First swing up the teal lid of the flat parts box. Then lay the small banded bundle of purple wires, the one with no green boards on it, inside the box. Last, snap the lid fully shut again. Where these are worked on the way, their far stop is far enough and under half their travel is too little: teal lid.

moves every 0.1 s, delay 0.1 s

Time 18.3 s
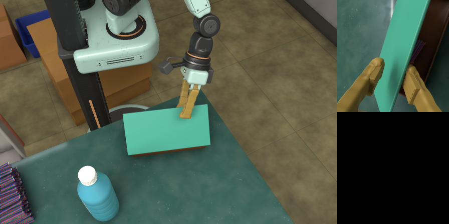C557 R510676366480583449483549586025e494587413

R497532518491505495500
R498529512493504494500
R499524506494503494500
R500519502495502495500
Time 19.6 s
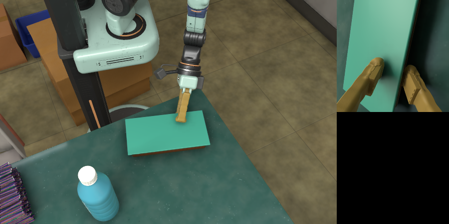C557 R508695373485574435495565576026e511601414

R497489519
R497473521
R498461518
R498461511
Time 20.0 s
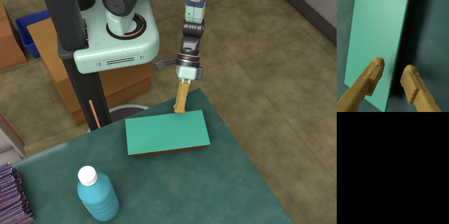C557 R508689379485575435495565576025e508595419

R498468505
R499481501
R500493500
hold
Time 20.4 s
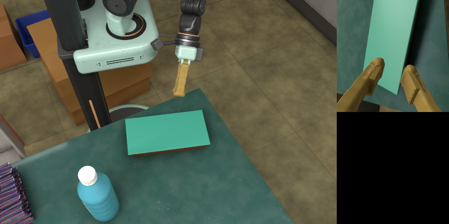C557 R507676382485575436495564576025e496585424

hold
R500500500500500500540
R500499500500500500540
R500500500500500500540
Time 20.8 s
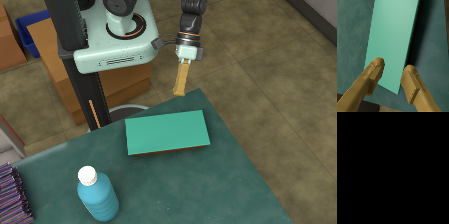C557 R507676382485575436495564576025e496585424

R500500500500500500540
R500500500500500500540
R500500500500500500540
R500500500500500500518
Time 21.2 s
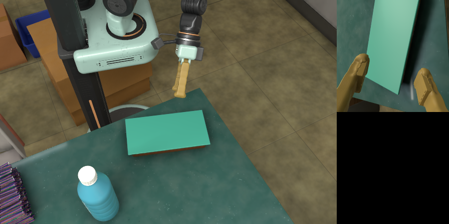C557 R507676382485575436495565576065e496585424

hold
hold
hold
hold
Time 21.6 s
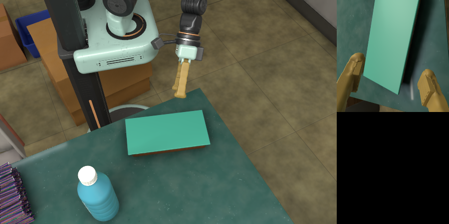C557 R507676382485575436495565576080e496585424

hold
hold
hold
hold
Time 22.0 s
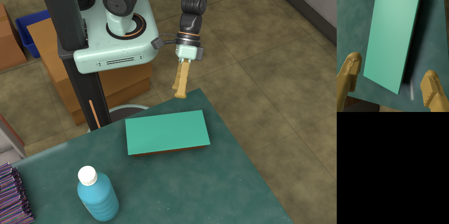C557 R507676382485575436495565576080e496585424

hold
hold
hold
hold
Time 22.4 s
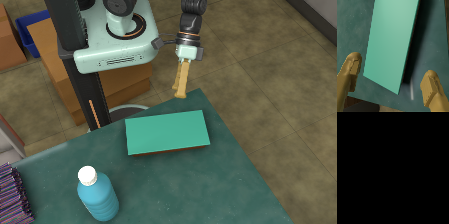C557 R507676382485575436495564576080e496585424

done
